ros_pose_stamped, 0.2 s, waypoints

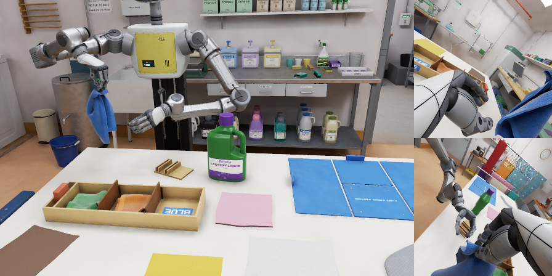R 579 -123 383, 0 0 -100, 17 99 0, 0, tips 17 39 135, 25 55 135, 7 56 137, -11 52 132. L 566 -9 212, 20 -93 -31, -98 -22 0, 32, tips 15 -26 134, 25 -75 135, 7 -74 135, -11 -75 131. Base. Camera 1940 533 746, -91 -14 -40, -13 99 -4
right_pose: {position: {x: 0.5787, y: -0.1230, z: 0.3826}, orientation: {x: -0.085, y: -0.996, z: -0.001, w: 0.001}}
right_gripper: {position: 0.0000}
right_thumb: {thumb_x: 0.0166, thumb_y: 0.0393, thumb_z: 0.1350}
right_index: {index_x: 0.0249, index_y: 0.0546, index_z: 0.1353}
right_middle: {middle_x: 0.0072, middle_y: 0.0557, middle_z: 0.1368}
right_ring: {ring_x: -0.0109, ring_y: 0.0519, ring_z: 0.1317}
left_pose: {position: {x: 0.5665, y: -0.0085, z: 0.2123}, orientation: {x: 0.631, y: -0.507, z: 0.458, w: 0.368}}
left_gripper: {position: 0.0320}
left_thumb: {thumb_x: 0.0146, thumb_y: -0.0264, thumb_z: 0.1344}
left_index: {index_x: 0.0250, index_y: -0.0750, index_z: 0.1354}
left_middle: {middle_x: 0.0067, middle_y: -0.0742, middle_z: 0.1354}
left_ring: {ring_x: -0.0113, ring_y: -0.0753, ring_z: 0.1314}
base: {forward: 0.0000, left: 0.0000, turn_left: 0.000}

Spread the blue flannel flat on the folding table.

right_pose: {position: {x: 0.5782, y: -0.1240, z: 0.3829}, orientation: {x: -0.074, y: -0.997, z: 0.000, w: 0.001}}
right_thumb: {thumb_x: 0.0195, thumb_y: 0.0638, thumb_z: 0.1251}
right_index: {index_x: 0.0216, index_y: 0.0438, index_z: 0.1306}
right_middle: {middle_x: 0.0060, middle_y: 0.0460, middle_z: 0.1324}
right_ring: {ring_x: -0.0109, ring_y: 0.0525, ring_z: 0.1316}
left_pose: {position: {x: 0.5723, y: -0.0340, z: 0.2084}, orientation: {x: 0.630, y: -0.506, z: 0.460, w: 0.368}}
left_thumb: {thumb_x: 0.0147, thumb_y: -0.0263, thumb_z: 0.1344}
left_middle: {middle_x: 0.0066, middle_y: -0.0745, middle_z: 0.1355}
base: {forward: 0.0000, left: -0.0001, turn_left: 0.000}
